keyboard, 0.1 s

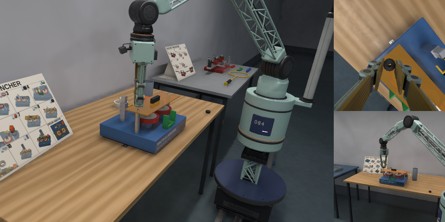R -82 358 1033, 0 100 1, -24 -1 97, 28. Base. Camera 570, 3 36 93, 100 -9 0

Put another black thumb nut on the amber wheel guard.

> x28
